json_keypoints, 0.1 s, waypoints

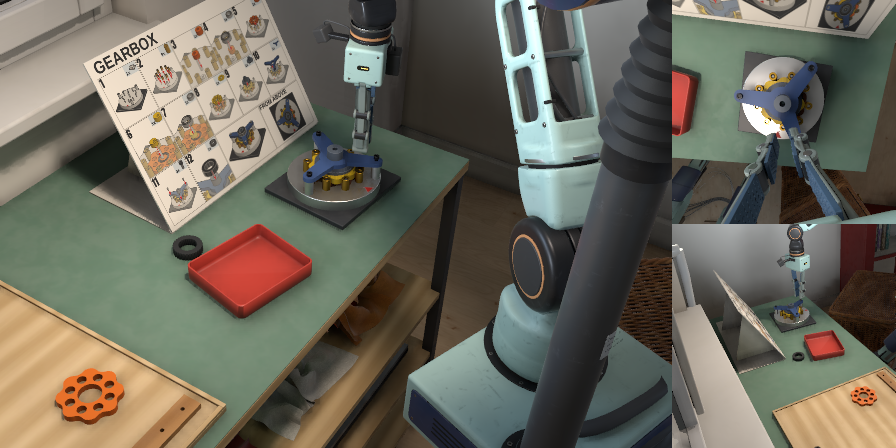R 538 -134 125, 1 1 -100, 64 -77 0, 19. Base. Camera -346 660 903, 59 -50 -63, -62 -78 4
{"arm": {"points": [537.6, -134.5, 244.9, 525.8, -118.8, 124.9, 550.7, -148.8, 124.9]}, "base": [0.0, 0.0, 0.000]}

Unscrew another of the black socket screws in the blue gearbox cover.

{"arm": {"points": [544.0, -109.3, 246.2, 548.2, -88.5, 126.4, 540.5, -127.3, 125.9]}, "base": [-0.5, 0.3, 0.000]}
